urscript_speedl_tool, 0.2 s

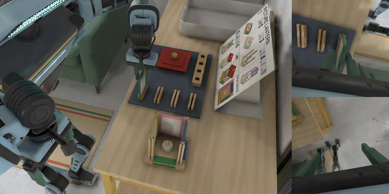R -215 613 340, 0 100 0, -39 0 -92, 110. L -13 802 814, 0 100 0, -96 0 27, 30. Base. Camera 904, 0 75 66, 100 0 0

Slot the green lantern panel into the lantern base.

speedl(in_tool([0.000, 0.000, 0.000, 0.00, 0.00, 0.00]), a=5) # right
rq_move(0) # right
speedl(in_tool([0.000, 0.000, 0.000, 0.00, 0.00, 0.04]), a=5) # left
rq_move(255) # left
set_base([0.000, 0.000, 0.00])
